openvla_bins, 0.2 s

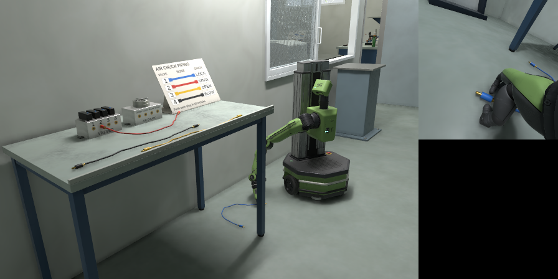R 411 507 2636, 28 91 32, -5 35 -94, 16, tips 17 25 106, 17 69 107, 6 43 74, -10 40 66. Base. Camera 1343, -4 -95 -32

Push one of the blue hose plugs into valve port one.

128 128 128 128 128 128 31 128 129 128 128 126 128 128 128 128 128 128 128 128 128 128
